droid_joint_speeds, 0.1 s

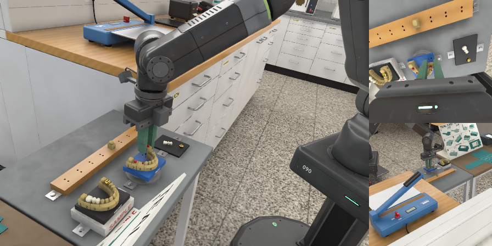R joints 21 52 73 0 55 -132, 578 -265 61, 0 0 -100, -93 -37 0, 15. Torso joints 410. Camera 826 195 429, -53 -69 -49, -83 53 14

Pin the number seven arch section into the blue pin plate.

[-0.01, 0.01, 0.02, 0.00, -0.02, 0.01, 1.00, 0.000]
